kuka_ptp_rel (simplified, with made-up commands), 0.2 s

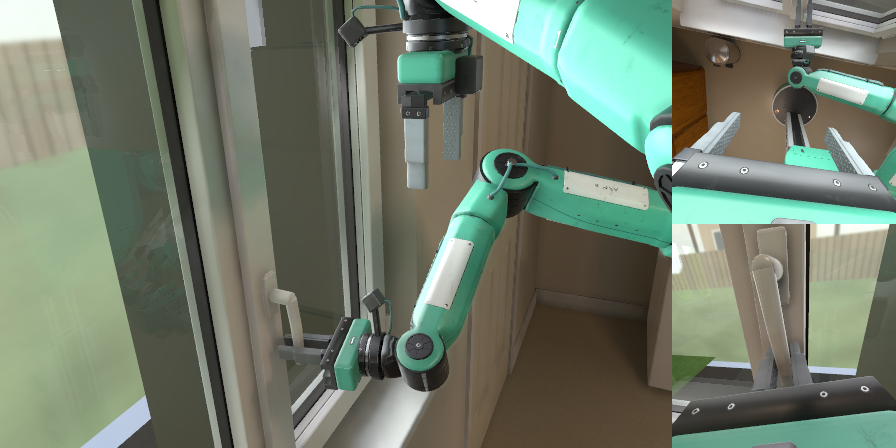R joints 105 -11 -118 85 -164 77 112, 688 199 1296, 98 17 -5, 18 -98 11, 17. L joints 161 34 -123 88 144 -107 45, 449 213 1613, 0 0 -100, 0 -100 0, 110. Torso joints 820. Camera 265 778 1774, 46 -81 -36, -88 -47 -6

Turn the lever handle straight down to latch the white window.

R: PTP_REL {A1 0.35, A2 -0.99, A3 -0.64, A4 -0.87, A5 0.13, A6 -0.16, A7 4.02}
R: GRIP(1.5)
